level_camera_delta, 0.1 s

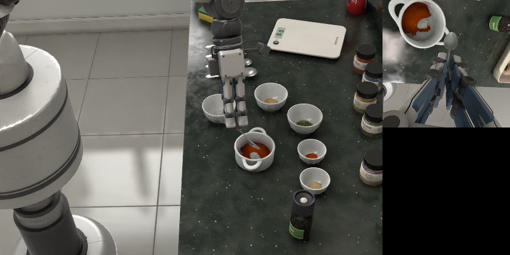R 45 872 928, 7 89 -44, 12 -45 -89, 7. Camera 1029, -4 69 72, 100 6 0

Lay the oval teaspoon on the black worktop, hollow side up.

R494501469511497483493
